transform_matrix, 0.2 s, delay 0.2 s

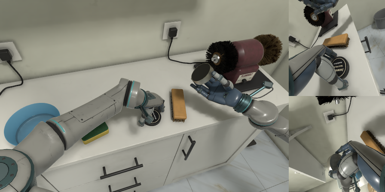R 540 -9 212, 16 73 66, 78 32 -54, 35, tips 13 13 124, 22 86 123, 5 40 110, -16 84 121, -29 102 98. L 528 153 14, 0 0 -100, -58 81 0, 89, tips 15 5 122, 21 -99 120, 4 -99 123, -12 -100 120, -28 -98 100. Camera 114 260 610, 65 -11 -75, -12 -99 5
right matrix: 0.609 0.776 0.163 0.540 -0.603 0.320 0.731 -0.009 0.515 -0.544 0.663 0.212; gripper: 0.035; thumb: 0.013 0.013 0.124; index: 0.022 0.086 0.123; middle: 0.005 0.040 0.110; ring: -0.016 0.084 0.121; little: -0.029 0.102 0.098
left matrix: -0.811 -0.584 0.003 0.528 -0.584 0.811 0.002 0.153 -0.004 -0.001 -1.000 0.014; gripper: 0.089; thumb: 0.015 0.005 0.122; index: 0.021 -0.099 0.120; middle: 0.004 -0.099 0.123; ring: -0.012 -0.100 0.120; little: -0.028 -0.098 0.100

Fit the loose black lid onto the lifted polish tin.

right matrix: 0.610 0.776 0.163 0.540 -0.603 0.320 0.731 -0.008 0.514 -0.544 0.663 0.212; gripper: 0.021; thumb: 0.011 0.042 0.117; index: 0.021 0.079 0.123; ring: -0.012 0.067 0.119; little: -0.028 0.101 0.098
left matrix: -0.811 -0.585 0.005 0.527 -0.585 0.811 -0.002 0.154 -0.003 -0.004 -1.000 0.012; gripper: 0.068; thumb: 0.015 -0.001 0.122; index: 0.021 -0.095 0.121; middle: 0.004 -0.092 0.123; ring: -0.012 -0.095 0.119; little: -0.028 -0.092 0.103
